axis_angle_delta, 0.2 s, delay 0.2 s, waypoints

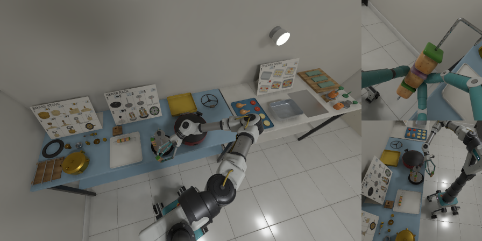R 375 -74 177, -12 83 -55, 99 14 0, 17, tips 0 -27 200, 4 6 197, -8 6 197. Base. Camera 38 -45 1133, 46 -27 -85, -50 -86 0

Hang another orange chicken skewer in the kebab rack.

position: 2.3 -4.0 -1.6; rotation: 0.46 0.01 -0.89 19.2; gripper: 0.2; thumb: 0.0 2.2 -0.7; index: 0.0 -1.6 -0.4; middle: -0.1 -1.3 -0.2
base: 0.0 -0.1 0.0
